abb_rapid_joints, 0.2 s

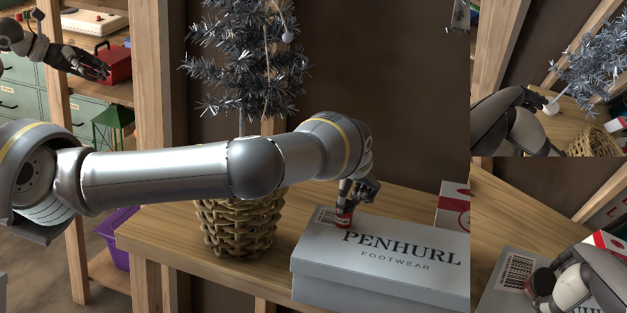R joints -44 109 31 74 109 -49 12, 546 -548 154, -16 16 -98, 95 -26 -19, 21, tips 12 15 104, 12 61 105, 5 37 54, -8 35 48, -18 34 44. L joints 61 42 -32 121 71 -70 101, 524 49 342, -2 -93 -38, -95 -10 29, 81, tips 13 10 103, 18 -89 104, 3 -89 105, -11 -90 102, -24 -88 86. Torso joints 298. Camera -630 -897 915, 78 40 -47, 46 -89 1
T_ROB_R: MoveAbsJ [-44.2,109.2,30.7,74.4,108.6,-48.8,12.2], vmax, fine, tool0;
T_ROB_R: g_MoveTo 21.1;
T_ROB_R: Set_thumb [12.0,15.4,104.1];
T_ROB_R: Set_index [12.3,60.9,104.7];
T_ROB_R: Set_middle [5.2,37.4,54.3];
T_ROB_R: Set_ring [-8.1,35.4,48.4];
T_ROB_R: Set_little [-18.4,34.3,43.8];
T_ROB_L: MoveAbsJ [60.9,41.8,-31.9,121.2,71.1,-70.4,101.1], vmax, fine, tool0;
T_ROB_L: g_MoveTo 80.6;
T_ROB_L: Set_thumb [12.6,10.3,103.3];
T_ROB_L: Set_index [17.7,-89.0,104.3];
T_ROB_L: Set_middle [3.3,-89.5,105.3];
T_ROB_L: Set_ring [-10.6,-90.1,102.1];
T_ROB_L: Set_little [-23.6,-87.9,85.7];
Set_torso [298.0];

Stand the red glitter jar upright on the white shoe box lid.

T_ROB_R: MoveAbsJ [-44.1,109.2,30.6,74.4,108.5,-48.8,12.3], vmax, fine, tool0;
T_ROB_R: g_MoveTo 6.1;
T_ROB_R: Set_thumb [13.0,19.4,104.1];
T_ROB_R: Set_index [12.9,56.4,103.9];
T_ROB_R: Set_middle [5.2,37.4,54.7];
T_ROB_R: Set_ring [-8.1,35.2,49.5];
T_ROB_R: Set_little [-18.3,34.1,44.9];
